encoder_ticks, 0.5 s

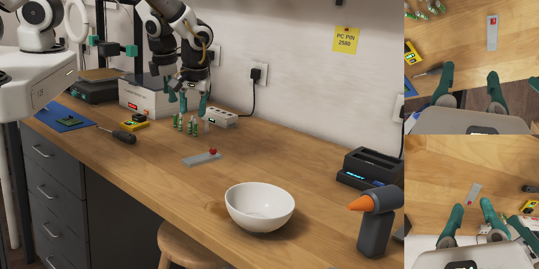R joints -9 44 15 90 -3 45 -53, 494 10 190, -1 15 -99, -97 25 5, 31. L joints 2 25 15 123 -29 30 53, 425 130 195, 14 11 -98, 29 -96 -6, 61. Torso joints 806. Camera 517 -959 510, 0 93 -37, 100 1 5
1951,2549,2224,3072,2013,2556,1439,31,2075,2330,2221,3443,1713,2385,2650,61,806

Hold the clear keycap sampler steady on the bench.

1913,2842,2326,2737,1912,2586,1081,31,1848,2458,2058,3375,1581,2305,2966,61,806
